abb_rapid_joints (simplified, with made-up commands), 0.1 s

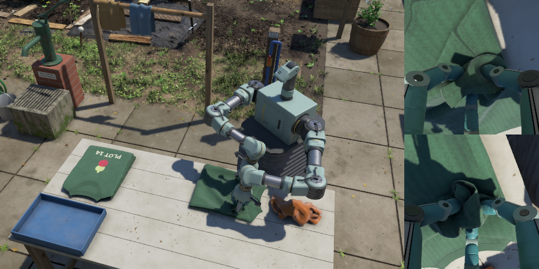R joints 98 -8 -97 98 -121 107 93, 376 112 42, 8 -11 -99, -92 37 -12, 27, tips 0 -25 144, 17 10 144, -17 10 144. L joints 94 46 -95 104 -118 96 66, 514 221 42, 8 -11 -99, 78 62 0, 26, tips 0 23 144, 17 -10 143, -17 -10 143. Torso joints 248. Base. Camera 1313 986 1523, -44 -59 -68, -80 60 1
T_ROB_R: MoveAbsJ [97.5,-7.7,-96.6,98.4,-121.1,107.4,93.2], v10, fine, tool0;
T_ROB_R: g_MoveTo 26.8;
T_ROB_R: Set_thumb [0.0,-24.5,144.5];
T_ROB_R: Set_index [17.1,10.0,143.6];
T_ROB_R: Set_middle [-17.1,10.1,143.7];
T_ROB_L: MoveAbsJ [93.9,46.4,-94.5,103.5,-117.6,95.6,66.5], v10, fine, tool0;
T_ROB_L: g_MoveTo 25.8;
T_ROB_L: Set_thumb [0.0,23.1,144.4];
T_ROB_L: Set_index [17.5,-9.9,143.4];
T_ROB_L: Set_middle [-17.0,-9.8,143.5];
Set_torso [247.8];
Set_base [0.0,0.0,0.0];

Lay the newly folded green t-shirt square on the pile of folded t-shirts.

T_ROB_R: MoveAbsJ [96.4,-6.2,-95.3,99.0,-120.4,106.5,93.0], v60, fine, tool0;
T_ROB_R: g_MoveTo 29.7;
T_ROB_R: Set_thumb [0.0,-24.9,145.3];
T_ROB_R: Set_index [19.1,11.0,145.6];
T_ROB_R: Set_middle [-18.3,10.6,144.9];
T_ROB_L: MoveAbsJ [95.0,44.9,-96.0,101.7,-117.4,98.1,64.9], v80, fine, tool0;
T_ROB_L: g_MoveTo 29.2;
T_ROB_L: Set_thumb [0.0,24.1,145.4];
T_ROB_L: Set_index [19.5,-10.9,145.4];
T_ROB_L: Set_middle [-19.0,-10.8,145.4];
Set_base [0.0,0.1,0.0];
